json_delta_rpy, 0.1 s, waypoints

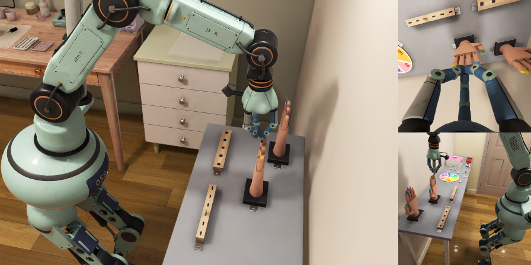R 546 44 255, 7 0 -100, 63 78 4, 0, tips 0 -8 146, 6 3 146, -8 4 146. Base. Camera 588 -789 938, -19 74 -64, 97 25 1

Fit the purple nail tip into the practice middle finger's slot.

{"arm": {"position": {"x": 10.4, "y": 11.9, "z": 2.2}, "rotation": {"roll": -0.6, "pitch": -0.3, "yaw": 10.1}, "thumb": {"thumb_x": 0.0, "thumb_y": 7.4, "thumb_z": -3.5}, "index": {"index_x": -11.3, "index_y": -6.4, "index_z": -7.2}, "middle": {"middle_x": 9.9, "middle_y": -5.4, "middle_z": -5.6}}, "base": {"forward": -0.1, "left": -0.2, "turn_left": 0.0}}
